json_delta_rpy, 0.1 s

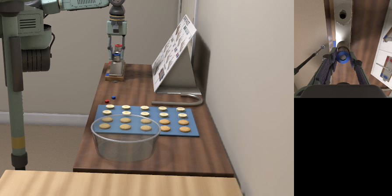R 651 106 111, 0 0 -100, 80 -60 0, 34. Base. Camera -377 -1419 558, 59 74 -33, 79 -61 5

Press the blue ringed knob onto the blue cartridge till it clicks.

{"arm": {"position": {"x": 0.0, "y": 0.0, "z": -1.2}, "grip": 0.20}}
